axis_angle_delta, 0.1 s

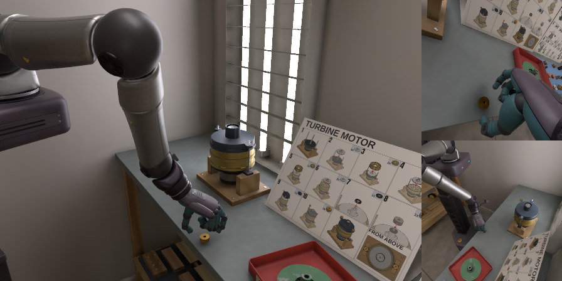R 351 -287 36, 0 1 -100, 63 -78 -1, 40, tips 15 9 118, 15 83 118, 6 44 74, -10 40 66, -21 39 59. Base. Camera -192 -754 572, 72 59 -37, 63 -78 -1

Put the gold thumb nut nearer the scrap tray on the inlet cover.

position: 0.0 0.0 -1.4; gripper: 2.1; thumb: 0.1 1.7 -0.2; index: 0.1 -1.5 -0.2; middle: 0.0 0.0 -0.2; ring: 0.0 0.0 -0.2; little: 0.1 0.0 0.0
base: 0.0 0.0 0.0
